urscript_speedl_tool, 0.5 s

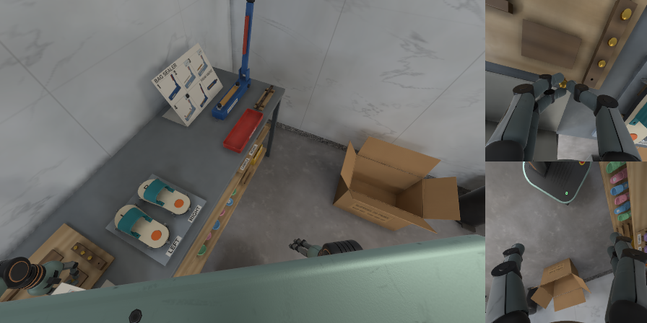R 224 721 80, -1 100 7, -63 -6 77, 126, tips 0 -75 146, 12 74 147, -12 74 147. L -576 791 37, 1 100 1, 24 -1 97, 0, tips 0 9 145, 12 -11 147, -12 -7 145. Base. Camera 1680, 0 84 55, 100 0 0

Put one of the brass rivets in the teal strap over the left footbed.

speedl(in_tool([-0.007, 0.007, 0.003, 0.01, 0.01, 0.00]), a=5) # right
rq_move(0) # right
set_thumb([0.000, 0.000, 0.000]) # right
set_index([0.000, 0.000, 0.000]) # right
set_middle([0.000, 0.000, 0.000]) # right
speedl(in_tool([0.001, 0.009, 0.001, 0.01, 0.00, 0.00]), a=5) # left
rq_move(255) # left
set_thumb([0.000, 0.000, 0.000]) # left
set_index([0.000, 0.000, 0.000]) # left
set_middle([0.000, 0.000, 0.000]) # left
set_base([0.004, -0.002, -0.003])
